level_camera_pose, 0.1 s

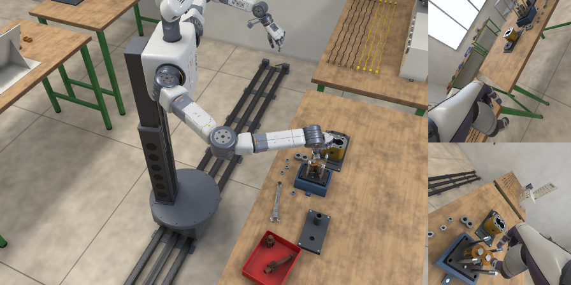R 397 1172 1033, 23 97 -8, 41 -2 91, 14, tips 16 26 124, 16 66 125, 7 44 66, -10 42 58, -22 41 53. L 303 1154 1791, 17 98 12, -66 2 75, 19, tips 15 -23 124, 15 -71 125, 7 -44 74, -10 -41 66, -21 -40 59. Base. Camera 1372, -2 73 69, 100 3 0
R599793508523597492541498591014t500500500i500500500m500500500r500500500l500500500 L576788698517598512434502575019t500500500i500500500m500500500r500500500l500500500 B500500500

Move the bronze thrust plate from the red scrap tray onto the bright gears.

R599790508523597492541498591016t500499501i499502501m499500504r500499506l500499504 L576789698l499500500
